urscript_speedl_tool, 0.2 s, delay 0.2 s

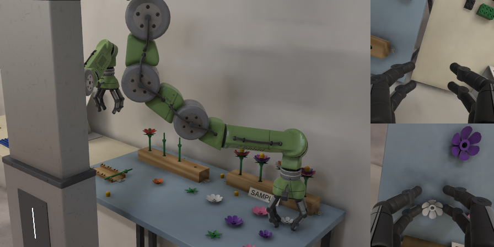R 315 657 1156, 0 100 0, -93 0 36, 34, tips 18 -24 147, 18 26 147, -18 25 147, -18 -25 147. L -325 478 1793, 0 100 0, -91 0 41, 57, tips 18 36 146, 18 -36 147, -18 -36 146, -18 36 146. Base. Camera 1453, 0 29 96, 100 -1 0

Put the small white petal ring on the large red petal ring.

speedl(in_tool([0.000, -0.002, 0.001, 0.00, 0.00, 0.00]), a=5) # right
rq_move(213) # right
set_thumb([0.000, 0.000, 0.000]) # right
set_index([0.000, 0.000, 0.000]) # right
set_middle([0.000, 0.000, 0.000]) # right
set_ring([0.000, 0.000, 0.000]) # right
speedl(in_tool([0.000, 0.000, 0.000, 0.00, 0.00, 0.00]), a=5) # left
rq_move(140) # left
set_thumb([0.000, 0.000, 0.000]) # left
set_index([0.000, 0.000, 0.000]) # left
set_middle([0.000, 0.000, 0.000]) # left
set_ring([0.000, 0.000, 0.000]) # left
set_base([0.000, 0.000, 0.00])
